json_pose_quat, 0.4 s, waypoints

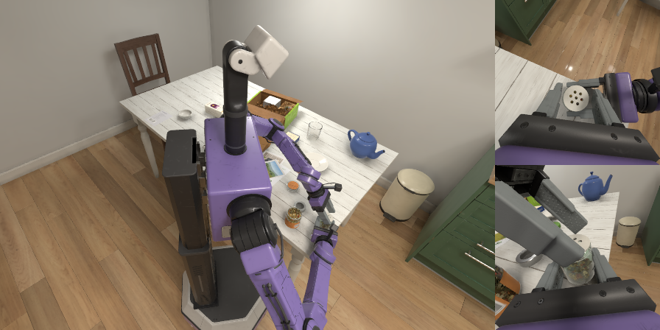R 440 -18 25, 44 85 -28, 89 -46 1, 53. L 440 -22 80, 47 -38 -80, -62 -79 1, 56. Base. Camera -16 -579 966, 13 70 -70, 99 -14 4
{"right": {"position": [0.440, -0.018, 0.025], "rotation": [0.311, -0.682, -0.418, -0.514], "gripper": 0.053}, "left": {"position": [0.440, -0.022, 0.080], "rotation": [0.108, 0.897, -0.308, 0.298], "gripper": 0.056}, "base": [0.000, 0.000, 0.000]}

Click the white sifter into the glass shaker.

{"right": {"rotation": [0.309, -0.679, -0.421, -0.516], "gripper": 0.042}, "left": {"position": [0.441, -0.022, 0.087], "rotation": [0.107, 0.897, -0.309, 0.298], "gripper": 0.061}}
